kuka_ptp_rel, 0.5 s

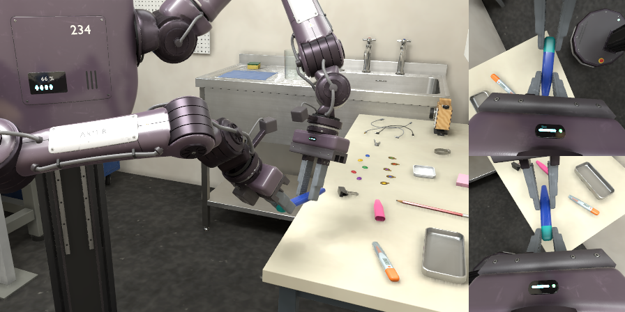R joints 57 -16 -68 65 -60 -19 -139, 377 343 108, -9 69 -72, 97 22 9, 22. L joints -10 136 -38 120 -7 30 -130, 361 411 113, 17 -33 -93, -97 -23 -9, 22. Torso joints 704. Camera 1030 -78 477, -85 41 -33, 44 90 1

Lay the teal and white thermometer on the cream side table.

R: PTP_REL {A1 -0.23, A2 1.31, A3 0.19, A4 1.45, A5 -0.43, A6 0.11, A7 0.23}
R: GRIP(13.5)
L: GRIP(14.6)
